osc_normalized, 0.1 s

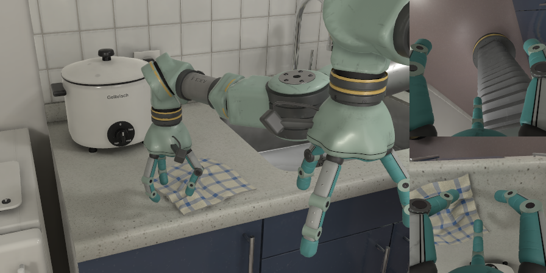R 544 -443 899, 0 0 -100, 85 -53 0, 64, tips 0 -41 147, 33 20 148, -34 21 148. L 452 -21 1075, 0 0 -100, 0 -100 0, 142, tips 0 82 147, 71 -41 147, -71 -41 147. Camera 784 371 1398, -33 -85 -41, -93 37 0

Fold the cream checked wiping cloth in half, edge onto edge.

[-0.042, -0.038, 0.005, 0.001, 0.000, 0.142, -0.10, 0.000, 0.000, 0.000, 0.000, 0.000, 0.000, 0.000, 0.000, 0.000, 0.000, 0.000, 0.000, 0.000, 0.000, 0.000, -1.00, 0.000, 0.000, 0.000, 0.000, 0.000, 0.000, 0.000, 0.000, 0.000]
